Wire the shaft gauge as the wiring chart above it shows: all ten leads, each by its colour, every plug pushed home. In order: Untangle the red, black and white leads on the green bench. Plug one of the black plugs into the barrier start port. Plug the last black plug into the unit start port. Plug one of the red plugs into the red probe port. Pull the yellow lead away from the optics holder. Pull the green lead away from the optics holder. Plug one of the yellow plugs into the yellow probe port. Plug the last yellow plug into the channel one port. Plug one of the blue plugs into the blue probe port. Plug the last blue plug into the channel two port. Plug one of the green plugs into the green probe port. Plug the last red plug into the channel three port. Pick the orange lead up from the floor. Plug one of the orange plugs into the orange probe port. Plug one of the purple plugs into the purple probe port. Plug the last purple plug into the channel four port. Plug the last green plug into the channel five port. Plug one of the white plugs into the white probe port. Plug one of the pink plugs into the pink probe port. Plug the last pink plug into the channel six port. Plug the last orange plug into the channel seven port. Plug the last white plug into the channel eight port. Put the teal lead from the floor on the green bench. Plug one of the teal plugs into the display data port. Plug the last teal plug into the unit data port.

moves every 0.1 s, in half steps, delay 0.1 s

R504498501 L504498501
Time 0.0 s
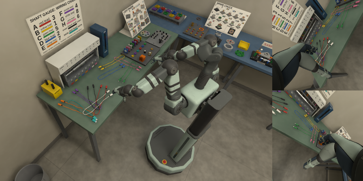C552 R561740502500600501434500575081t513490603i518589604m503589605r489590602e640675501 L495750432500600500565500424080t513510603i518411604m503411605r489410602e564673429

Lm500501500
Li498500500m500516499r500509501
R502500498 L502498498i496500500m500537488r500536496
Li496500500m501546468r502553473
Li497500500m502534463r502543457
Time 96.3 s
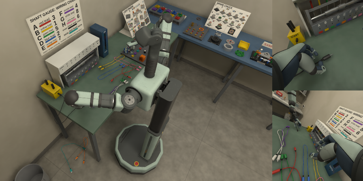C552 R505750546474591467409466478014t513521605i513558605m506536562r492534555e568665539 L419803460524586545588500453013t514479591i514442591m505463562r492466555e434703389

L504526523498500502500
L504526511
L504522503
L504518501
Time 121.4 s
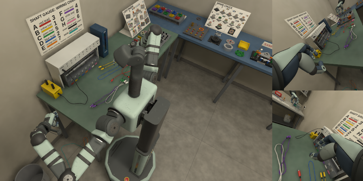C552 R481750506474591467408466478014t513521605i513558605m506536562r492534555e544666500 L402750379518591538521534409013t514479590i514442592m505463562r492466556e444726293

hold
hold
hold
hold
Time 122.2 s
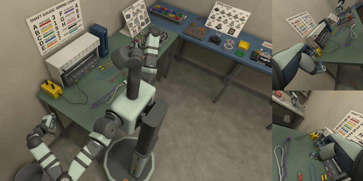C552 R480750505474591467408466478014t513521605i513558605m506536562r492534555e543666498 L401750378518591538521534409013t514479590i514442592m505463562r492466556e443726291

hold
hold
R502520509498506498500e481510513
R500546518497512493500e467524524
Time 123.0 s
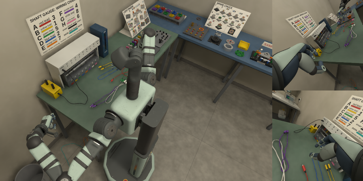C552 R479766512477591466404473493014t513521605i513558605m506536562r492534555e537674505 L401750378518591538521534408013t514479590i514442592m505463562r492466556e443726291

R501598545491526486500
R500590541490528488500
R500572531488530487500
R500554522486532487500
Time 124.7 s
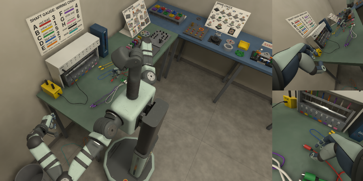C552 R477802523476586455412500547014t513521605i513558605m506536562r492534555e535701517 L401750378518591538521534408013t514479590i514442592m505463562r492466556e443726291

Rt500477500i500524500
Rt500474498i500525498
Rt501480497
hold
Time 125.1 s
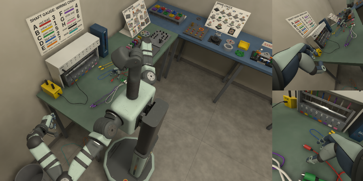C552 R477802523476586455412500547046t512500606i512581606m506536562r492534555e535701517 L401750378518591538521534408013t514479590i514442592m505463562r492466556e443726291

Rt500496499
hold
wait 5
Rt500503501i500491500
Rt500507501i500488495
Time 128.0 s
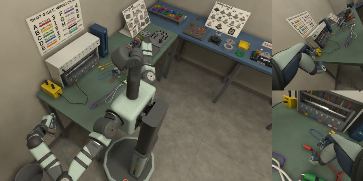C552 R477802523476586455412500547014t514521590i514558591m505536562r492534555e535701517 L401750378518591538521534408013t514479590i514442592m505463562r492466556e443726291

R479520482498498502500
R479526482
R485528485
R492526488
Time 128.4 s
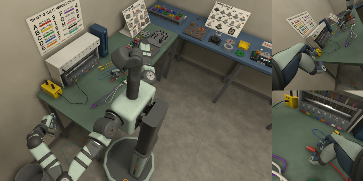C552 R473806520476585454412500547014t514521590i514558591m505536562r492534555e532705517 L401750378518591538521534408013t514479590i514442592m505463562r492466556e443726291

R497522493
R499518496
R500512498
R502504498
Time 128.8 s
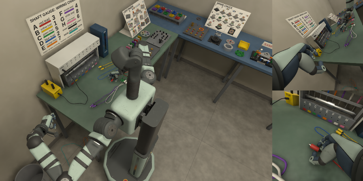C552 R471811518476585454412500547014t514521590i514558591m505536562r492534555e529710518 L401750378518591538521534408013t514479590i514442592m505463562r492466556e443726291

Rm501500500
hold
hold
Ri500500501
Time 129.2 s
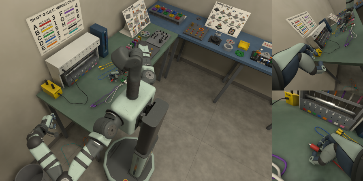C552 R471811518476585454411500547014t514521590i514558591m505536562r492534555e529710518 L401750378518591538521534408013t514479590i514442592m505463562r492466556e443726291

Rt500502501i500499501
R502498498t500505500i500496500
R504496499i500495500
Ri500495500
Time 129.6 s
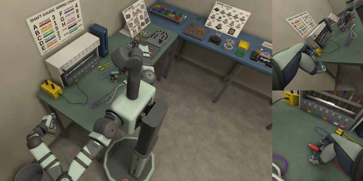C552 R471810518476585454412500547008t514524590i515554591m506536562r492534555e529709518 L401750378518591538521534408013t514479590i514442592m505463562r492466556e443726291

Rt500502500i500495500
Ri500495500
Rt500502500i501495500
Rt500500499i500499499
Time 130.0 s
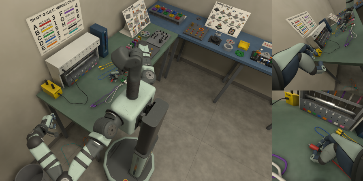C552 R472810518476585454412500547004t514526591i515549592m506536562r492534555e530709518 L401750378518591538521534408013t514479590i514442592m505463562r492466556e443726291

R500496500t501504497i501496497m500500498r500500498
R500486500t501508496i501492495m500500497
R502474498t501509496r500500497
R502462498t501510496i502491496m500500497
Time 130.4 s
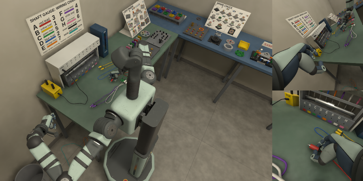C552 R471809519476585454412500547003t515527589i515548591m506536560r492534554e530708517 L401750378518591538521534408013t514479590i514442592m505463562r492466556e443726291

R502458500r500500498
R502472500m500500497r500500498
R502488498i501490495r500500498
hold
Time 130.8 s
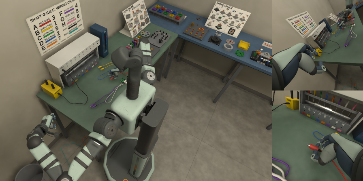C552 R472802518476585454412500547002t514527590i517548591m506536556r492534551e532702517 L401750378518591538521534408013t514479590i514442592m505463562r492466556e443727291

Rm500500498r500500498
hold
hold
R502500500m500501498r500501498
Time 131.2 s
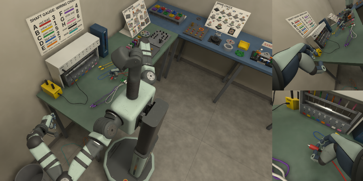C552 R472802518476585454412500547002t514527590i516548591m506536555r492534549e532701517 L401750378518591538521534408013t514479590i514442592m505463562r492466556e443726291

hold
hold
R502496500500502500500
R501482494498508498500t503514493i502488492r500501500
R498462487497514495500i502487492
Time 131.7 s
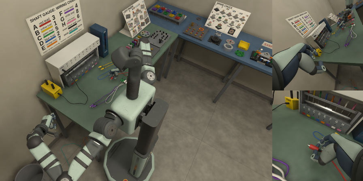C552 R472801519475585454413501549003t515527590i516548591m506537553r492535547e532700516 L401750378518591538521534408013t514479590i514442592m505463562r492466556e443726291

R494442476493524493500t503516492i503486491
R491428472492530490500
R490418469490534490500
R490416469490536490500
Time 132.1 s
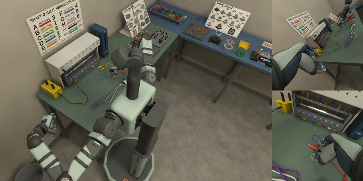C552 R470787513471584455424509565003t515528590i515548591m506537553r492536547e533685511 L401750378518591538521534408013t514479590i514442592m505463562r492466556e443727291

R490418469489536492500
R490418469489534492500
R488424467487534491500
R482434466487536493500
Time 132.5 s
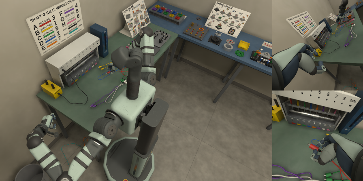C552 R467771507465583456444519580003t515528590i515548591m506537553r492536547e532667499 L401750378518591538521534408013t514479590i514442592m505463562r492466556e443726291

R469456461487536495500
R454478456487536495500
R440500454485536495500
R432512450484536497500
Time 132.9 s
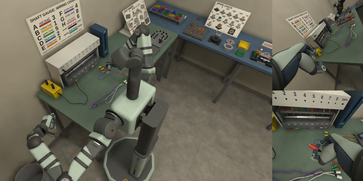C552 R458765498457580458467529590002t515528590i515548591m506537553r492536547e520659487 L401750378518591538521534408013t514479590i514442592m505463562r492466556e443726291

R430516450484536497500
R433514448486536499500
R433514448485536501500
R435516449485536501500
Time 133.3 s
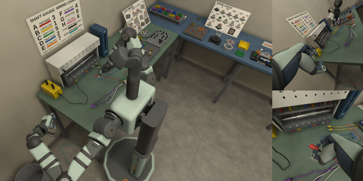C552 R445768489450577461488538592002t515528590i515548591m506537553r492536547e505659478 L401750378518591538521534408013t514479590i514442592m505463562r492466556e443726291

R437524459485536501500
R440534472485536503500
R443548489485536503500
R448558504485536503500
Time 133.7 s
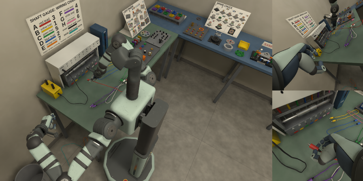C552 R431774481440573468510547587002t515528590i515548591m506537553r492536547e491665469 L401750378518591538521534409013t514479590i514442592m505463562r492466556e443726291

R451566513485536505500
R453568513487536506500
R453568513489536506500
R452566515488536508500
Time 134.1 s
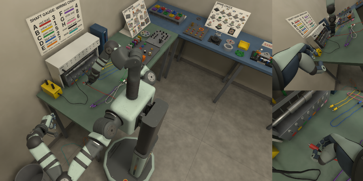C552 R418789484430568479533557575002t515528590i515548591m506537553r492536547e477683471 L401750378518591538521534408013t514479590i514442592m505463562r492466556e443727291

R452560517490532508500t501515493
R453552519491526506500
R453538523495518505500
R456524528497510504500
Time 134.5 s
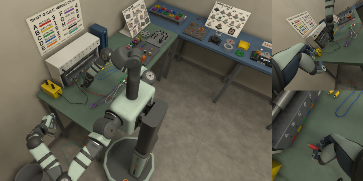C552 R407800488423563489543564564002t515528590i515548591m506537553r492536547e472697472 L401750378518591538521534408013t514479590i514442592m505463562r492466556e443727291

R462512525
R474506519
R486502509
R497500504
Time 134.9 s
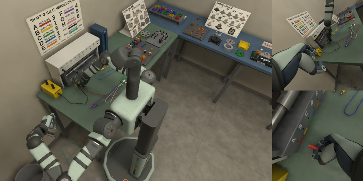C552 R401802492423563490544564563002t515528590i515548591m506537553r492536547e470703472 L401750378518591538521534408013t514479590i514442592m505463562r492466556e443727291

hold
hold
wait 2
R504498503
hold
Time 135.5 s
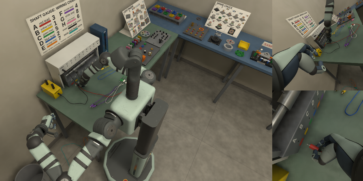C552 R401802492423563489544564563002t514528590i515548591m506537553r492536547e470703472 L401750378518591538521534408013t514479590i514442592m505463562r492466556e443727291

hold
hold
R481498513500498498500
R463500521498494498500
R468500520498494498500
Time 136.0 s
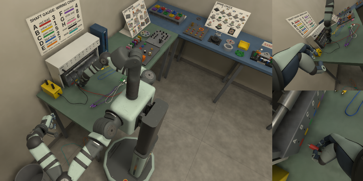C552 R398802494424563489544564563002t514528590i515548591m506537553r492536547e470707472 L401750378518591538521534408013t514479590i514442592m505463562r492466556e443727291

R483500513
R490496508
R495496505
hold
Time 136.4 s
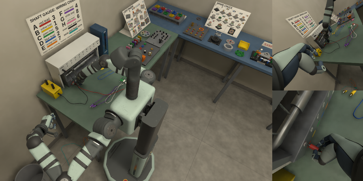C552 R393802496424564487543564564002t514528590i515548591m506537553r492536547e469709472 L401750378518591538521534408013t514479590i514442592m505463562r492466556e443727291

hold
hold
R499498504t503517491i503484490
R501496504i504484489
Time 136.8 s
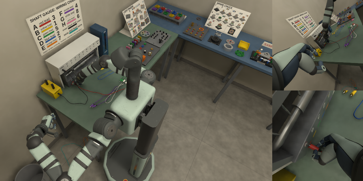C552 R393802496424564487543564564002t514528590i515548591m506537553r492536547e469710472 L401750378518591538521534408013t514479590i514442592m505463562r492466556e443727291

R501494504
R501494506
R497494507
R492492509
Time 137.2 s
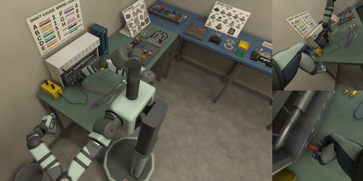C552 R393802496425564487543564564002t513528590i515548592m506537553r492536547e469710472 L401750378518591538521534408013t514479590i514442592m505463562r492466556e443727291

R490492508
R486492509
R486492509502500502500
R486492509
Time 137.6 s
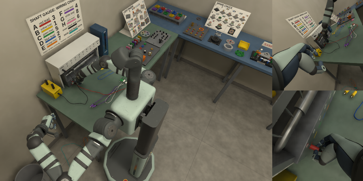C552 R392802497425565486543564564002t512528590i515548592m506537553r492536547e469711471 L401750378518591538521534409013t514479590i514442592m505463562r492466556e443726291

R486492509
hold
hold
Rt506517491
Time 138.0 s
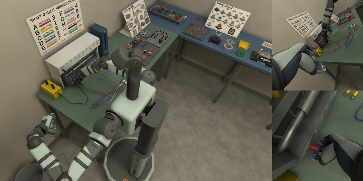C552 R392802497425565487543564564002t512528590i515548592m506537553r492536547e469712471 L401750378518591538521534408013t514479590i514442592m505463562r492466556e443726291

R493494505
R495496503
R497496504
R499498504
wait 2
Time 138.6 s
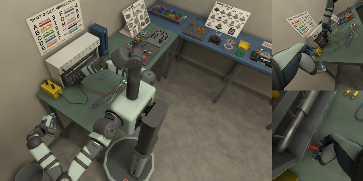C552 R392802497424564487543564564002t513528590i515548592m506537553r492536547e469711471 L401750378518591538521534409013t514479590i514442592m505463562r492466556e443726291

Rt504513494i503487492
Rt502505498i501495498
Rt500499500i500500501
Ri500501500
R500498502t500499500
Ri500501499
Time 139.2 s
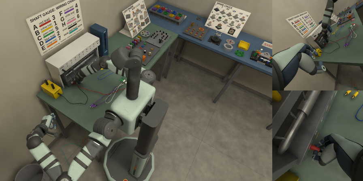C552 R391802498424564487543564564005t513526590i515550592m506537553r492536547e469711472 L401750378518591538521534408013t514479590i514442592m505463562r492466556e443726291

Rt500497500i500503500
Rt500493500i499509499m500499503r500499502
Rt501493500m500499506r500499504
Rt501497501i499505500m500499506r500498505
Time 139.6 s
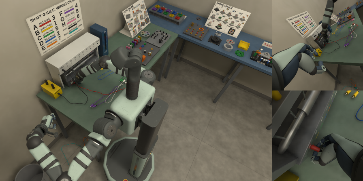C552 R391802498424564487543564564014t513520590i514557591m506536556r492535549e469711472 L401750378518591538521534409013t514479590i514442592m505463562r492466556e443727291

Rt501501500i500501500m500500505r500499505
Rm500500504r500500504
Ri500499500r500500503
hold
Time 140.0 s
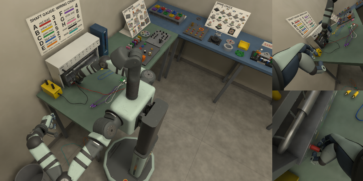C552 R391802498424564487543564564014t514521590i514558591m506536561r492534554e469711472 L401750378518591538521534408013t514479590i514442592m505463562r492466556e443727291

hold
R510492502t500503500i500497500
R518486501t500501500i500499500
R529480498t501507498i501494497m500500499r500500499
R542478492t501513495i502488494m500500497r500500497
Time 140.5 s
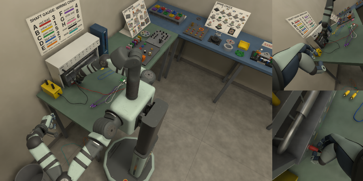C552 R393800498424564487543564564011t514523590i514556591m506536562r492534555e469708472 L401750378518591538521534408013t514479590i514442592m505463562r492466556e443727291

R554476484500498500500t500500501i500499501m500500501r499500500
R562478486500494498500t500499501i500500502m500500501r500500501
R560484504503486493500t500495503i499505504r500500502
R558488526506476489500m499501501e518466514
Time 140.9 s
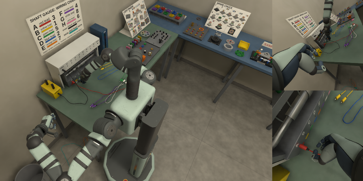C552 R404796495425565485541563566004t514527589i515551590m506536562r492534555e473698475 L401750378518591538521534409013t514479590i514442592m505463562r492466556e443727291

R554492547507470487500t500498501
R552492559509466485500
R551492563511464486500
R549490563511464486500
